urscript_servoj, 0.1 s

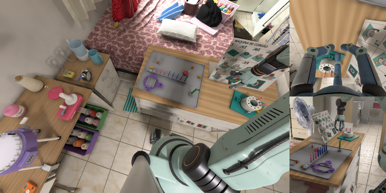R joints 28 32 94 5 46 -5, 467 -251 142, 3 -2 -100, 90 -43 3, 19, tips 0 -18 146, 15 9 146, -15 9 146. Torso joints 280. Base. Camera 26 225 704, 35 10 -93, 26 -96 0
servoj([0.4829, 0.5523, 1.6332, 0.0820, 0.8095, -0.0914])
rq_move(220)
set_thumb([0.000, -0.018, 0.146])
set_index([0.015, 0.009, 0.146])
set_middle([-0.015, 0.009, 0.146])
set_torso([0.280])
set_base([0.000, 0.000, 0.0000])

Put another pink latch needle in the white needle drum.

servoj([0.3697, 0.5097, 1.7066, 0.0687, 0.7807, -0.0154])
